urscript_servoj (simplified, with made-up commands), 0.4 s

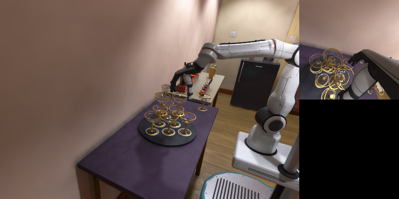R joints -23 -10 108 -53 72 43, 544 110 269, 0 0 -100, 88 -48 0, 119, tips 21 -3 177, 34 137 178, 9 136 178, -14 58 87, -31 57 79. Torso joints 346. Base. Camera 245 1079 674, 42 -81 -42, -87 -48 5
servoj([-0.4076, -0.1755, 1.8923, -0.9195, 1.2570, 0.7539])
rq_move(33)
set_thumb([0.021, -0.003, 0.177])
set_index([0.034, 0.137, 0.178])
set_middle([0.009, 0.136, 0.178])
set_ring([-0.014, 0.058, 0.087])
set_little([-0.031, 0.057, 0.079])
set_torso([0.346])
set_base([0.000, 0.000, 0.0000])

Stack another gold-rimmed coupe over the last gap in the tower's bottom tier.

servoj([-0.2438, -0.1096, 1.7459, -0.8655, 1.2836, 0.5966])
rq_move(23)
set_thumb([0.021, -0.006, 0.176])
set_index([0.034, 0.139, 0.178])
set_middle([0.009, 0.139, 0.178])
set_ring([-0.014, 0.058, 0.090])
set_little([-0.031, 0.057, 0.081])
